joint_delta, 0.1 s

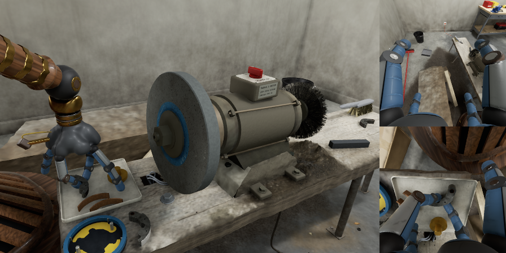R joints -42 -31 17 87 10 -57 2, 240 -272 30, 0 0 -100, 94 34 0, 15, tips 0 -18 178, 124 0 173, 0 17 179, -123 0 173. L joints 80 31 -74 134 57 -75 129, 641 195 726, 66 -56 -50, -13 -74 66, 195, tips 0 110 179, 110 0 179, 0 -110 179, -110 0 179. Torso joints 416. Base. Camera -64 -854 494, 74 51 -44, 58 -81 2

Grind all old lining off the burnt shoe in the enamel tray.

R538518500493494489564485t500506497i496500502m500493496r504500502
